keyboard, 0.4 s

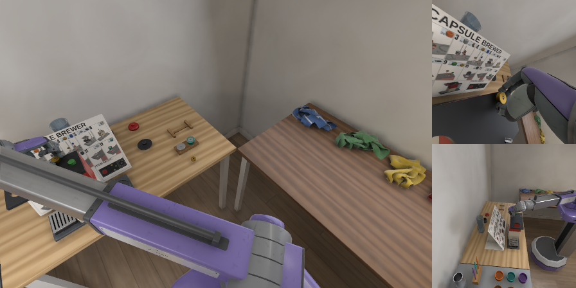R -573 590 446, 34 94 2, 15 -8 99, 20, tips 13 30 121, 24 66 123, 6 65 123, -8 29 64, -17 31 57. Base. Camera 894, 0 75 66, 100 0 0

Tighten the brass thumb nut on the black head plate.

> f1 s1 q24 z4 thumb -3 -8 1 index 0 4 0 middle 0 4 1 ring 0 0 1 little -2 1 -1
